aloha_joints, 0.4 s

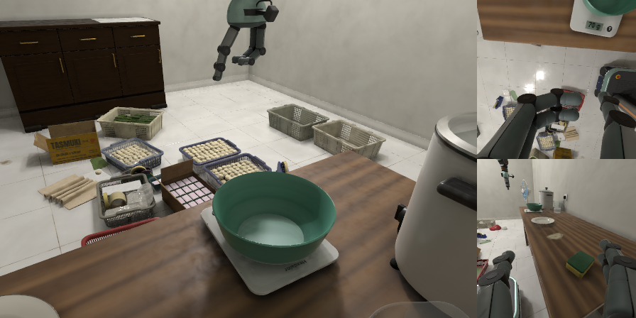R joints -14 42 66 133 -78 -37, 379 -351 153, 42 89 -20, 91 -41 12, 126, tips 0 -75 146, 12 74 147, -12 74 147. L joints -27 87 50 105 -67 48, 282 791 244, -1 2 -100, 3 -100 -2, 36, tips 0 75 146, 12 22 119, -12 22 119. Torso joints 826. Camera 856 384 402, -72 49 -48, 55 83 2
[-0.465, 1.521, 0.866, 1.829, -1.178, 0.836, 0.29, 0.000, 0.075, 0.146, 0.012, 0.022, 0.119, -0.012, 0.022, 0.119, -0.250, 0.738, 1.150, 2.329, -1.369, -0.646, 1.00, 0.000, -0.075, 0.146, 0.012, 0.074, 0.147, -0.012, 0.074, 0.147, 0.826]

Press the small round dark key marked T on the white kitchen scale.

[-0.468, 1.438, 1.190, 1.483, -0.998, 1.332, 0.28, 0.000, 0.075, 0.145, 0.012, 0.022, 0.106, -0.012, 0.022, 0.106, -0.250, 0.739, 1.151, 2.330, -1.369, -0.647, 1.00, 0.000, -0.075, 0.146, 0.012, 0.074, 0.147, -0.012, 0.074, 0.147, 0.826]
